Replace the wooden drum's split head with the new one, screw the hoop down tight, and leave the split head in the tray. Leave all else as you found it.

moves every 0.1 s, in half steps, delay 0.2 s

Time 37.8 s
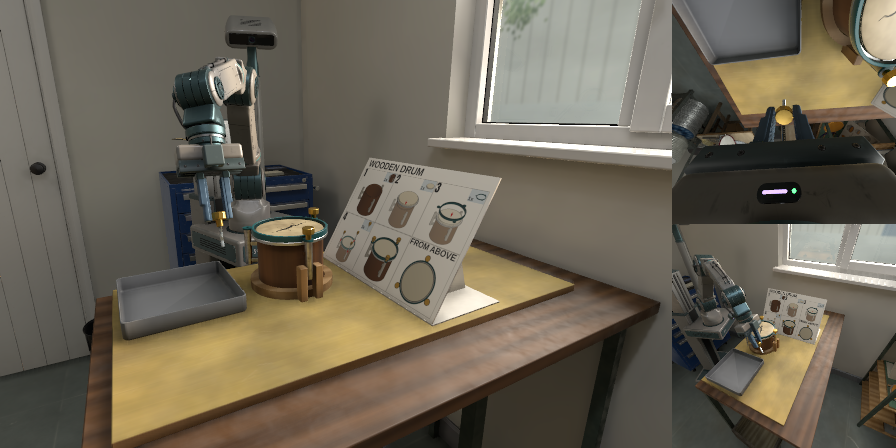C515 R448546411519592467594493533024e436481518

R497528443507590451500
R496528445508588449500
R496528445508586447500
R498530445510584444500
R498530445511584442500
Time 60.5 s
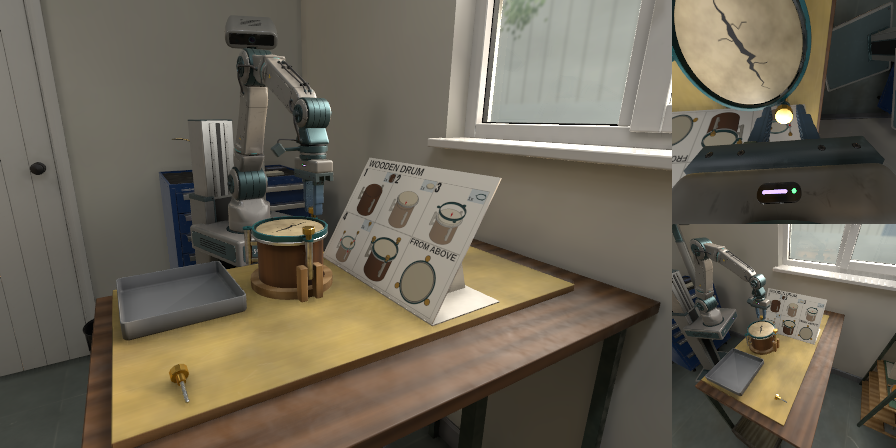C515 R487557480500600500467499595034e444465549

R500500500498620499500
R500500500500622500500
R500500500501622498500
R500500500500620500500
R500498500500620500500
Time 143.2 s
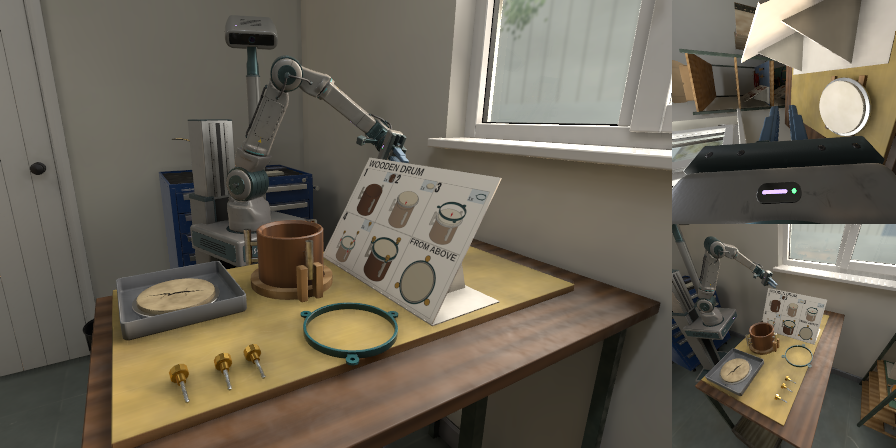C515 R554544536528530409478594525014e472472565

R526622517490500481500
R517620511493500484500
R510600508496500490500e569576500
R505574504
R500544500
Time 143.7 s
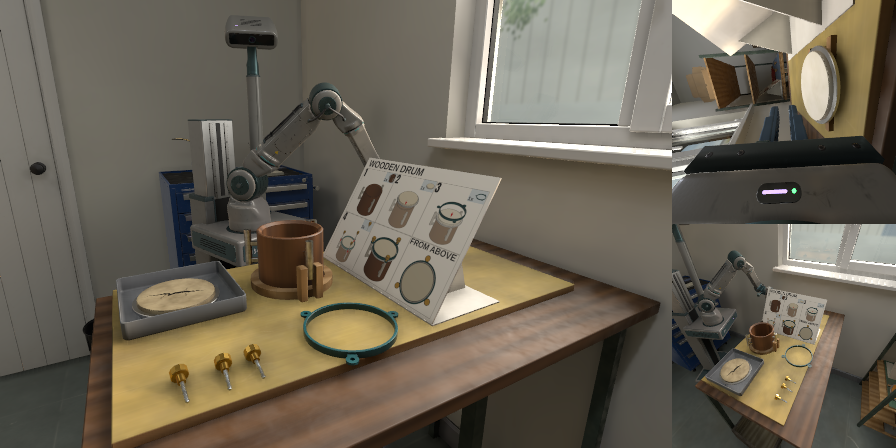C515 R560573541531517407494598516014e498494566

R500524500500498500500
hold
hold
hold
hold
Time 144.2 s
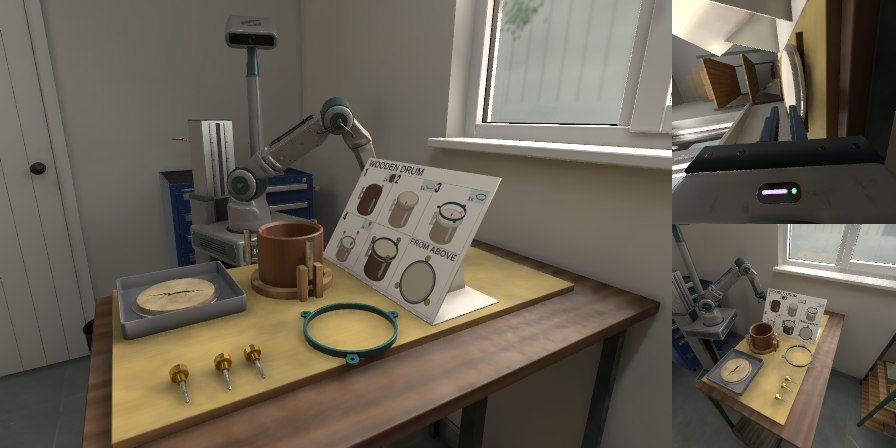C515 R561581541532516407495599516014e501499566

hold
R500504500
R499508497
R500510496
R500510496
R500510496
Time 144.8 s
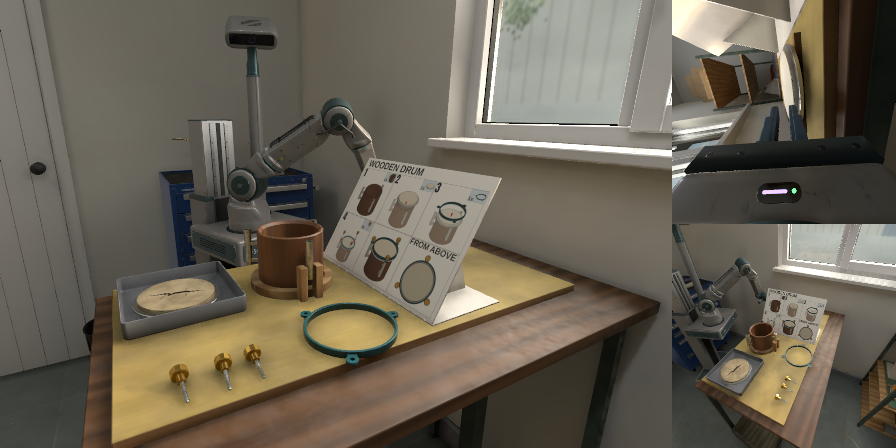C515 R560583541532517407495599516014e502500566

R500510496
R500510496
R500512496
R499512497
R499510497
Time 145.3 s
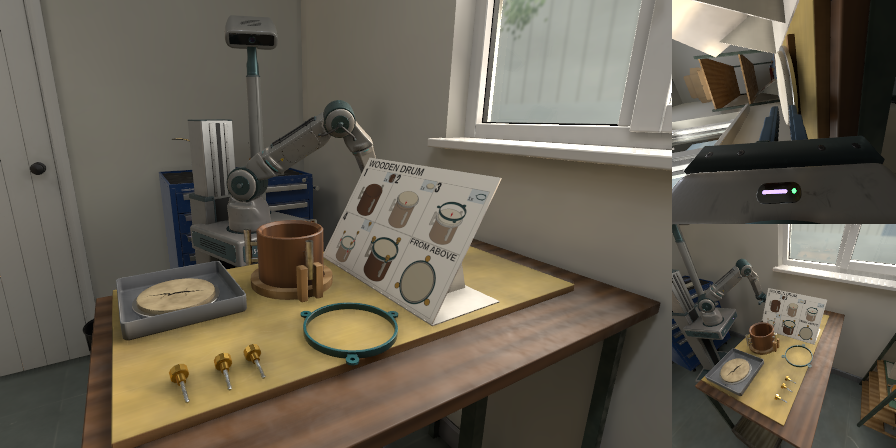C515 R560586540532517407495599516014e503502565

R500510496
R500512496500502500500
R501512498
R500510500
R500508500
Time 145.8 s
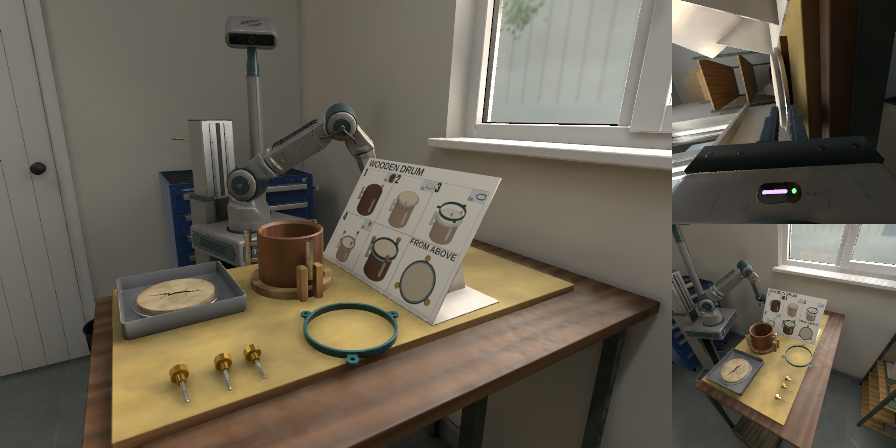C515 R560589539531516406495599516014e505504565

R500508500
R500506500
R500500500
hold
hold
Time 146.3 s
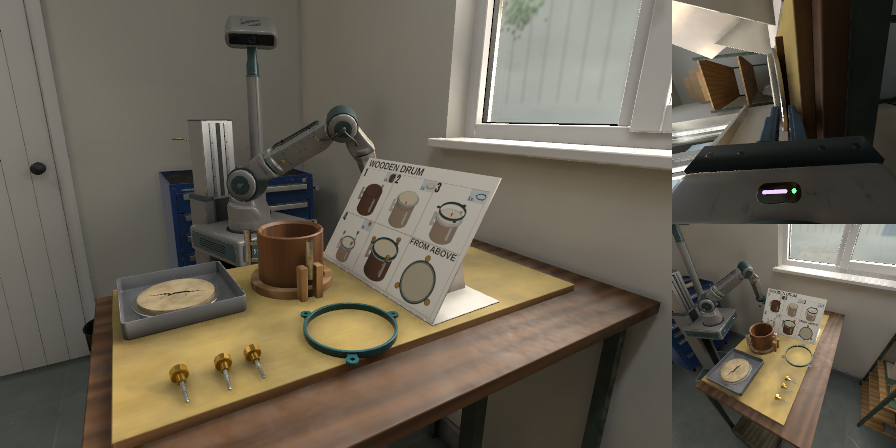C515 R560590539531516406495599516013e505505565

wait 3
R504500491
R506500481
R507500477
R506500481500500500487
R504498489
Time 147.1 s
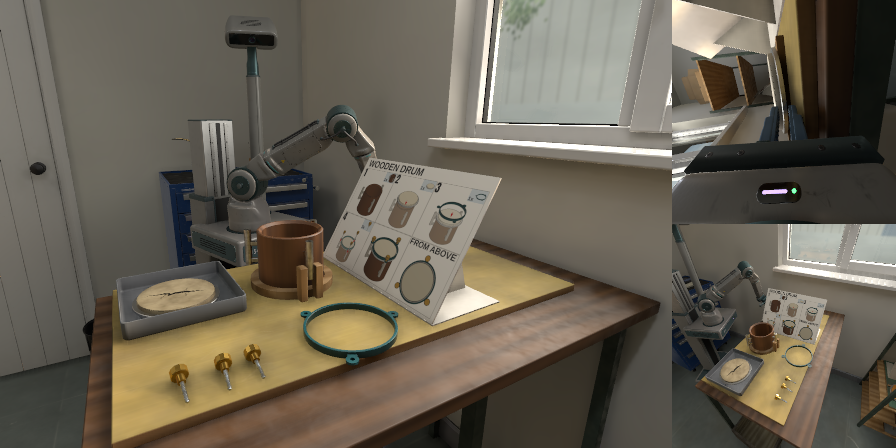C515 R561590536531517406495599516014e505505564

R502494494
R500484500
R498470499
R499446497
R501424496
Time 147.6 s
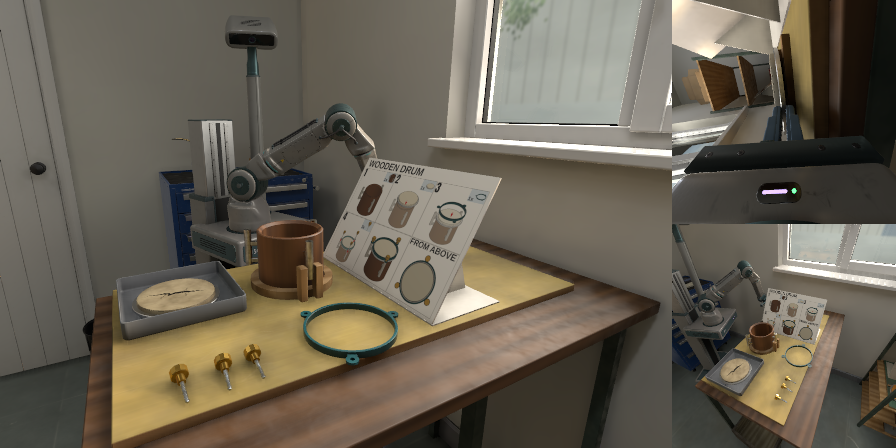C515 R562585534531517407495599516006e503502564

R500412494
R502412490
R503428488e462460493
R502452490
R503478493
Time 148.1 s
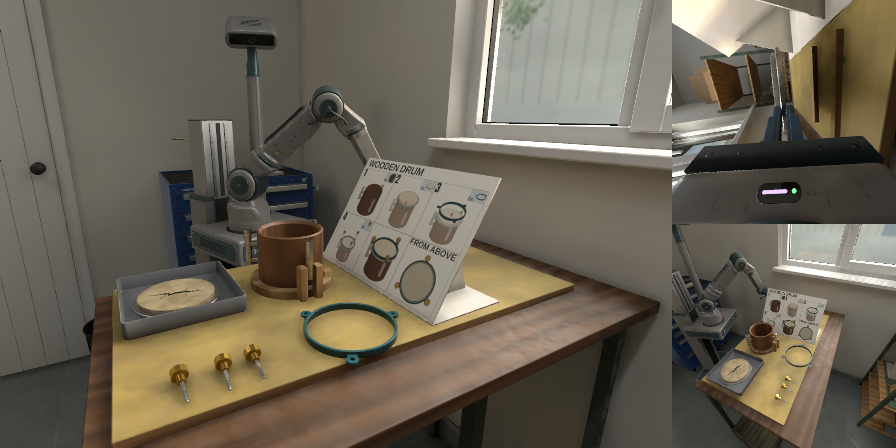C515 R562566533532517407495599516006e492488563

hold
R500498500
hold
R498496499
R501476496
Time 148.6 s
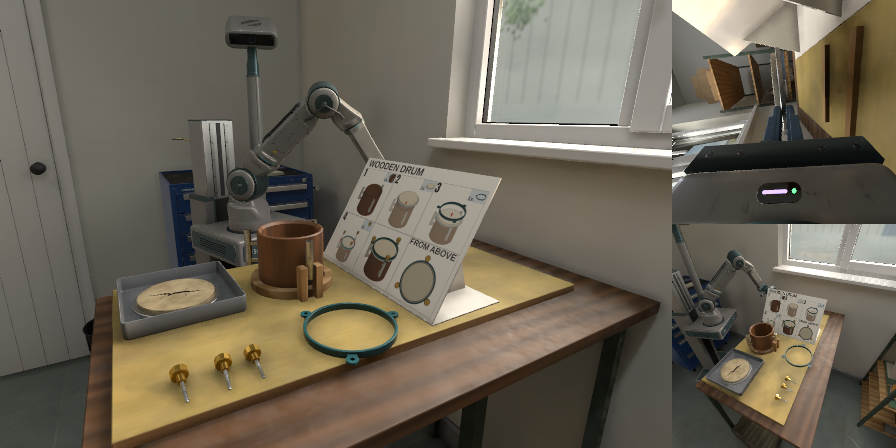C515 R563563532532517407495599516006e490487563

R505450493
R509420484
R510398474
R507384466
R502378464
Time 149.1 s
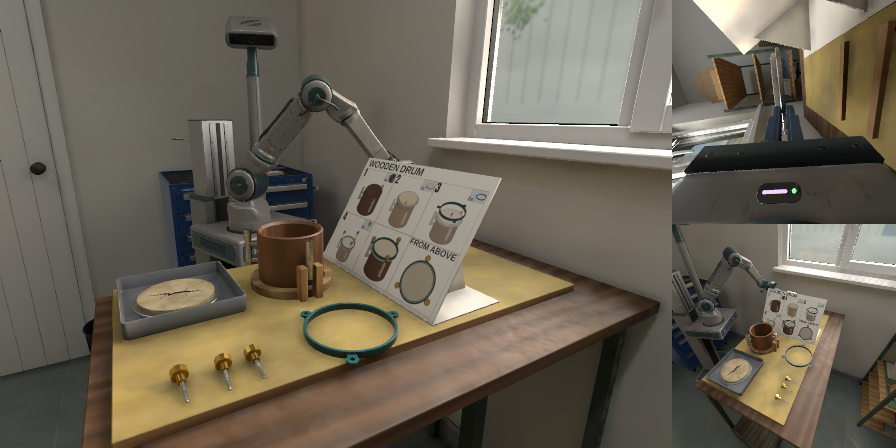C515 R565544527531517407495599516006e482479564

R489378463
R474380464
R451388461
R432398460
R412420460500502500500
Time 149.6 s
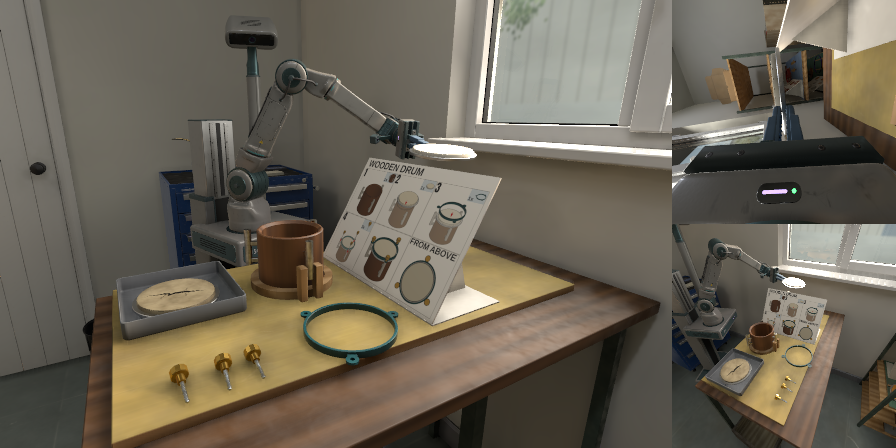C515 R560515518532517407495599516006e462467566

R397442461501504498500
R386468456503510497500
R379490453507516499500
R378510449510520502500
R379526447509522504500
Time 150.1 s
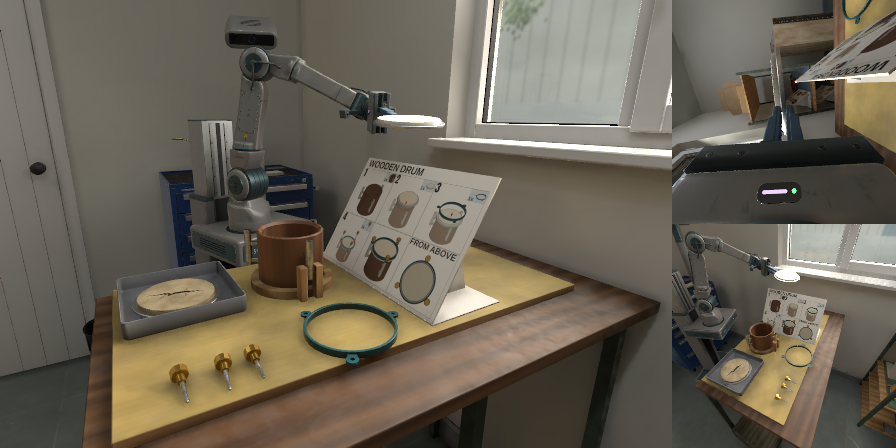C515 R529502506525520405497598520006e435460576

R384540445507524503500
R391552445507524503500
R398562442506524502500
R401568441506524502500
R410576440503524503500
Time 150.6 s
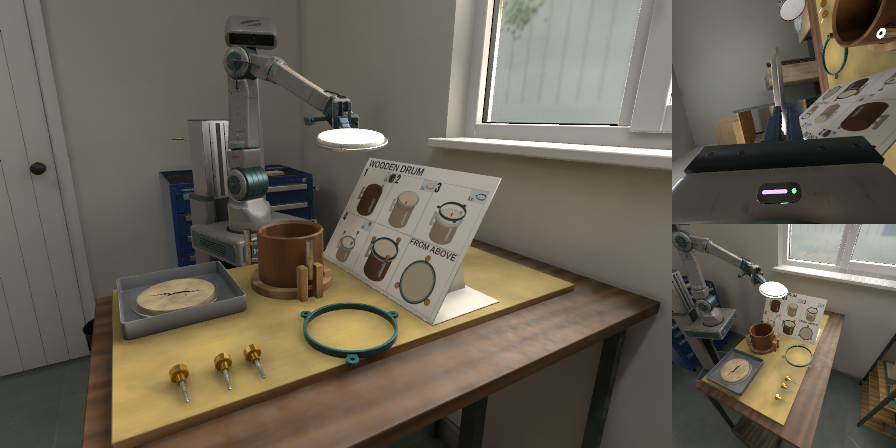C515 R502514492506526404500597526006e426459581

R418582441501524503500
R429592441499522502500
R439596447500518500500
R459586462498512499500
R479568478498506499500
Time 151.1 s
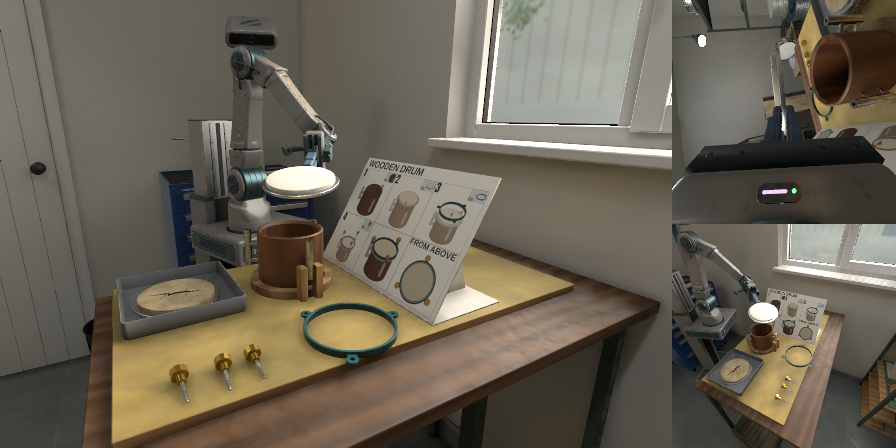C515 R480537477486527405504596527006e436460570

R492544493
R498524499
hold
hold
R500500500
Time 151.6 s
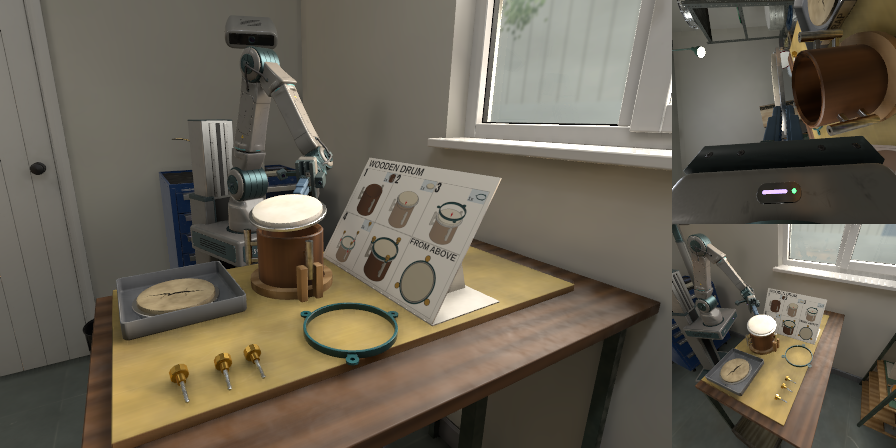C515 R477547474483526405505596526006e443462562

hold
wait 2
R499514504503500499500
R499528508
R499530508
R500522504
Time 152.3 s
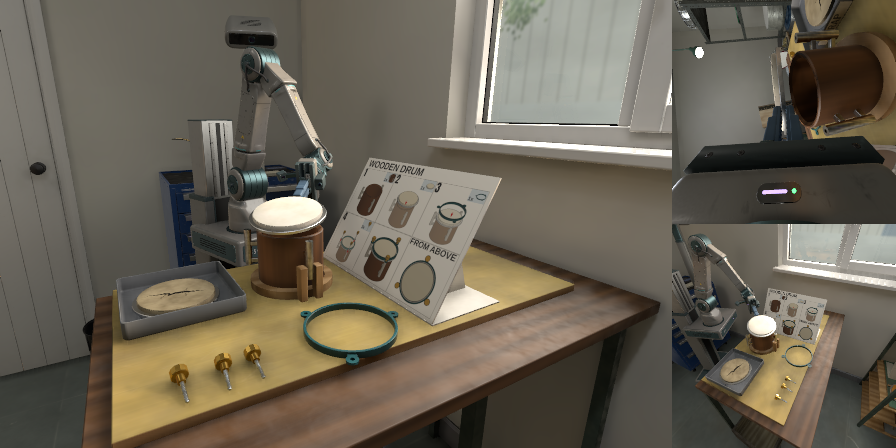C515 R477550475483528405505596527006e444463560

R500518504
R501516507497500501500
R503516510e514508482
R502514512496500500500
R501516509493500501500
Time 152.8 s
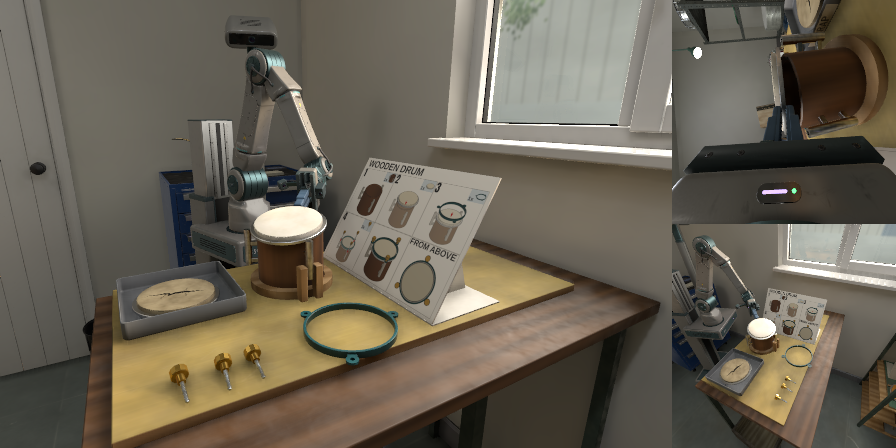C515 R478556477483526405505596526006e448464557

R503518508488500502500
R504522506486500503500
R502524505484500502500
R501524503484500502500
R500522500486500503500
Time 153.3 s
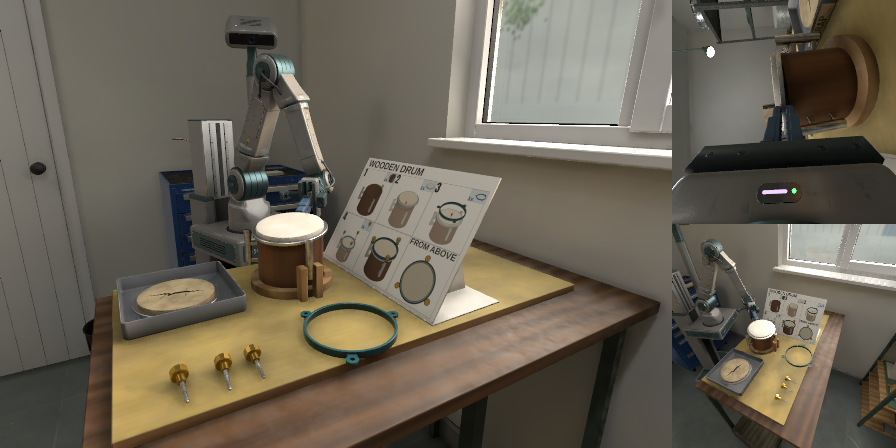C515 R478561479483513402503599513006e458470549

R500516500
R498510499496500500514
R498504499
hold
hold
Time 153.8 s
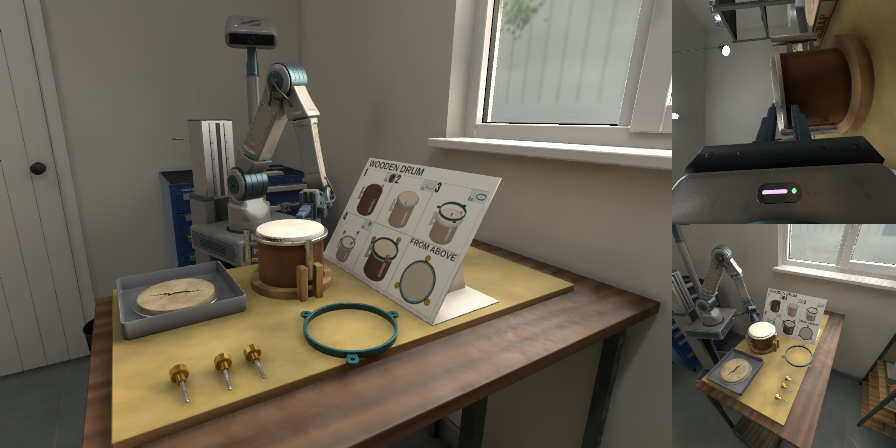C515 R478564479482507402501600507020e465475543

hold
hold
R504496523500500500503
R509488542504500501500
R517456537516504502500
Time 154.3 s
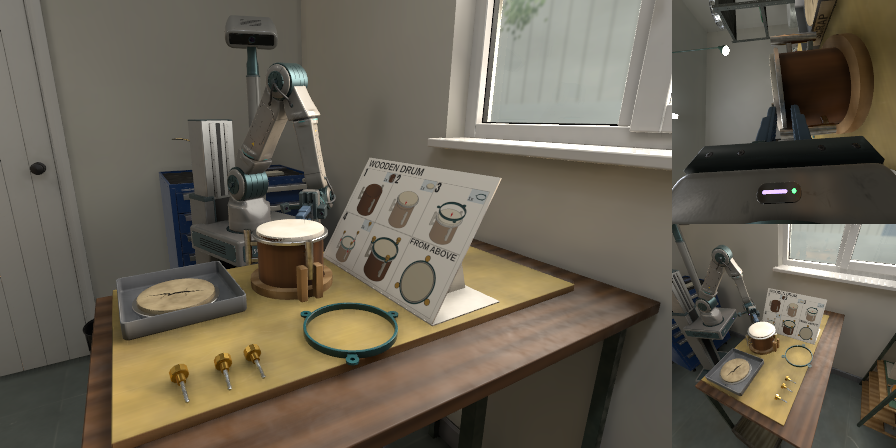C515 R478564480482507402501600507022e465475544

R524428514531506504500
R524424488550508505500
R529440466565508505500
R533460451570506502500
R533476440568504502500
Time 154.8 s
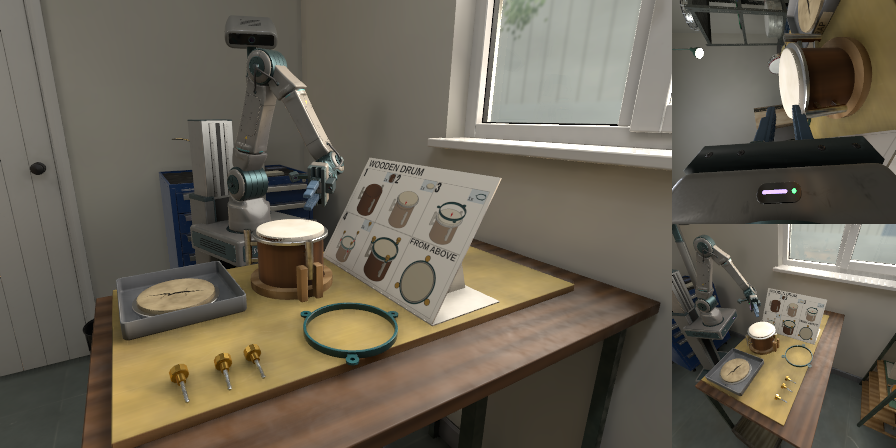C515 R484549482476539411500591541023e444462562

R532494431568502502500
R533510423569502500500
R536528415568500497500
R537542409567498495500e537566362
R537554407560494490500e529584352
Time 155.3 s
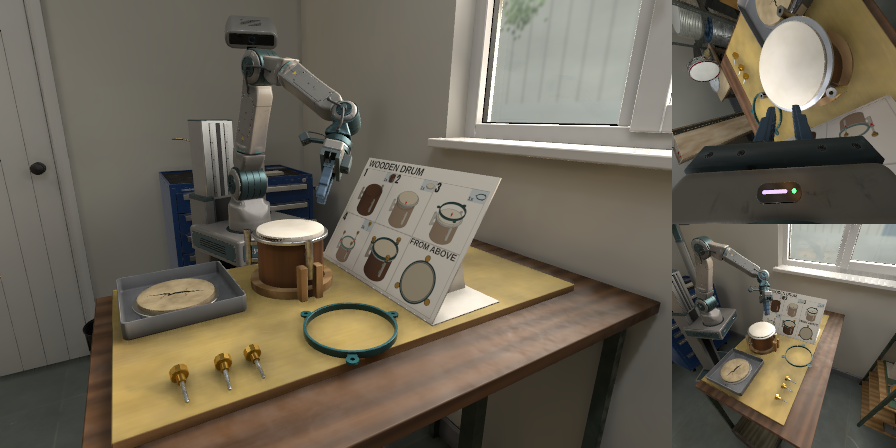C515 R495550461475587458502544590023e448467547

R534562406552494484500
R534570410542494482500
R533578412534492479500
R530588415522494479500
R525592422513496479500
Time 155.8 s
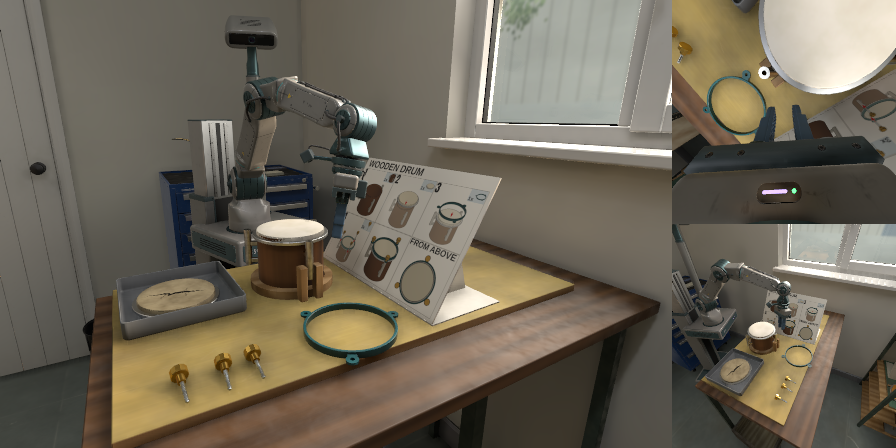C515 R503566438489599495500506600023e455495510

R521584444506498485500
R512570466
R506544485
R503524497
R500510500498500499500
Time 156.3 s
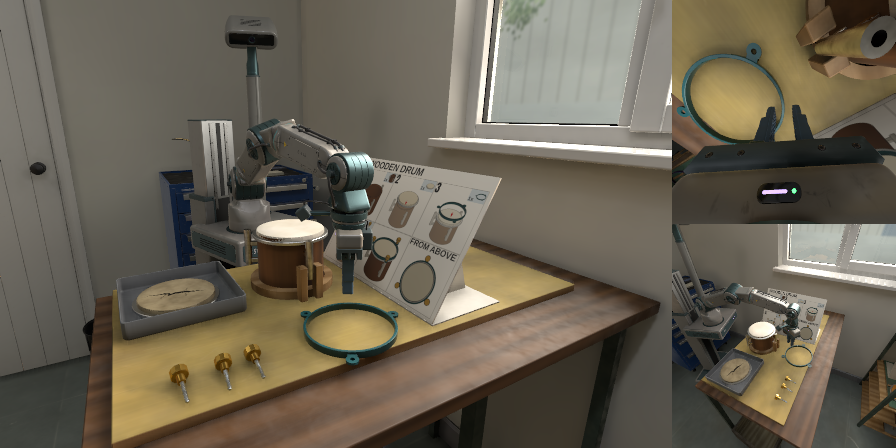C515 R507586425500600501499499600023e458516498

hold
R500498500
hold
hold
hold
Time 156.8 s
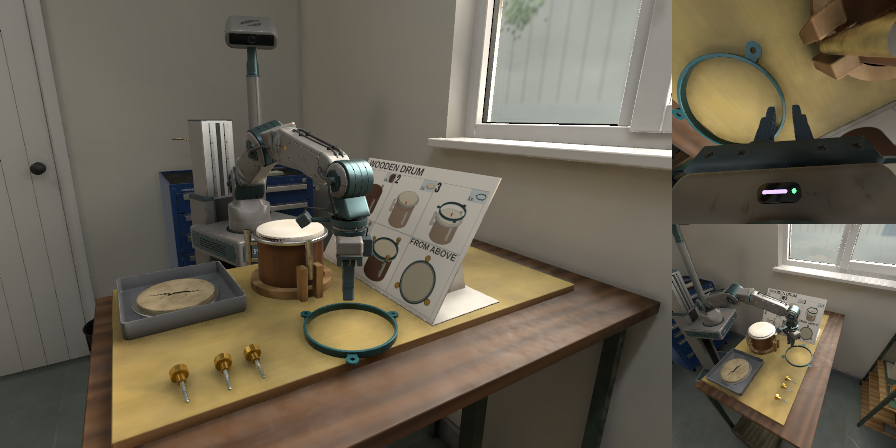C515 R507587425500600500499500600023e458516498

R502510501
R504518501
R502522501
R500520500
R500516500
R500510500500500500477
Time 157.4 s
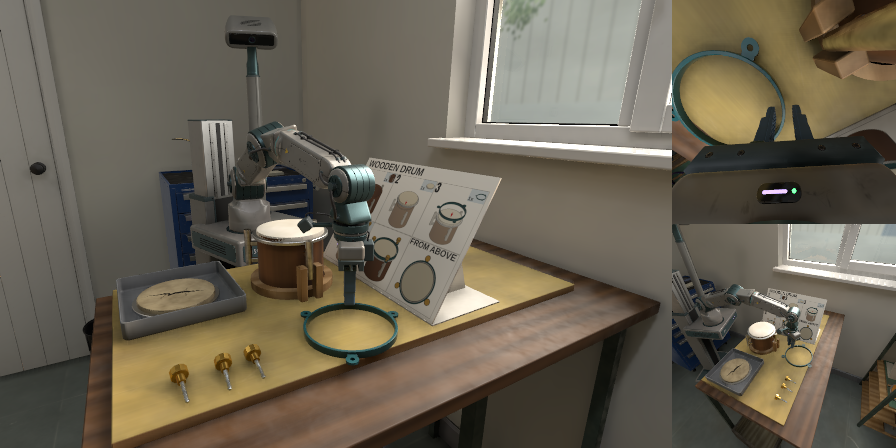C515 R507591425500600500499500600023e458517497

hold
hold
hold
R500496500
R500482500
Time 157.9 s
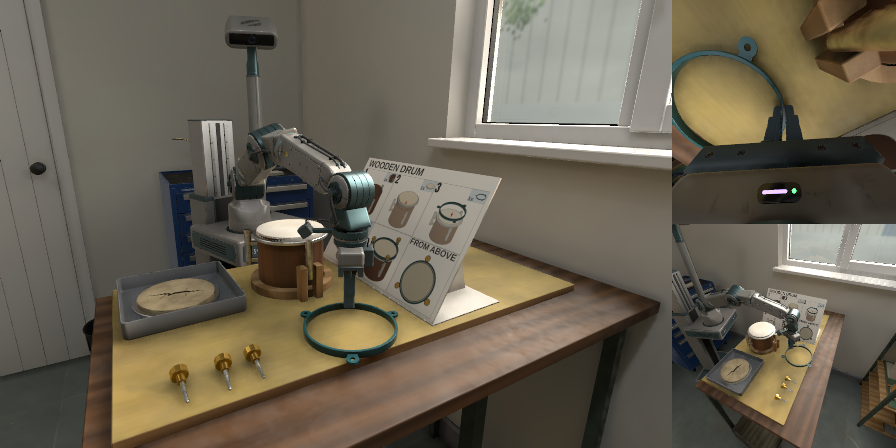C515 R507592425500600500499500600005e458518497

R500462500
R500434500498500499500
R500416500
R500420500
R500442500
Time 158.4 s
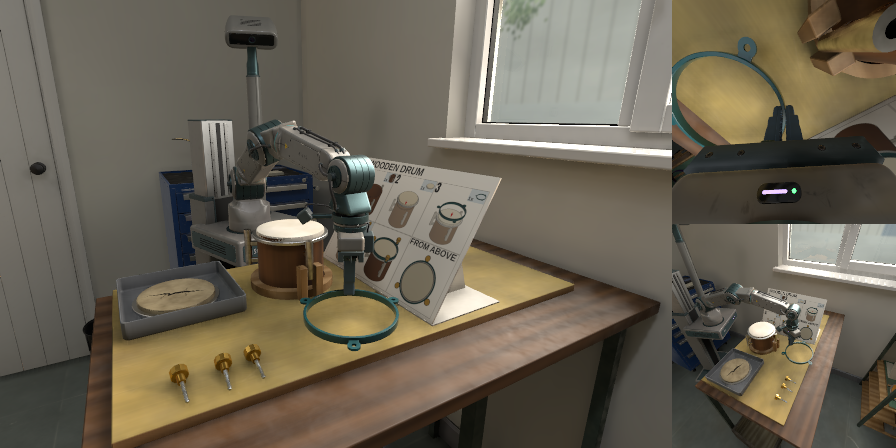C515 R507578425500600500499500600005e458514499

R500470500
R500488500
hold
hold
R499476504498508499500
